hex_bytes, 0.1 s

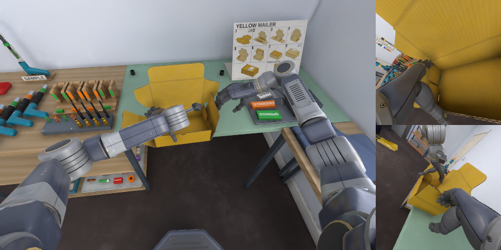R 164 511 495, -28 96 8, -96 -28 -1, 58, tips 15 11 125, 21 84 125, 4 85 125, -12 86 122, -27 87 109. L -99 577 447, -6 100 7, 56 9 -82, 96, tips 15 37 106, 21 -130 107, 4 -131 108, -13 -131 104, -31 -125 83. Base. Camera 1399, 0 78 62, 100 0 0

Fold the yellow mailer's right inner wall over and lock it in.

7DD8C38527CD7A2798591800800800800800800800800800800800800800800800800800800800800800000800800800800800800800800800800800800800800800800800800
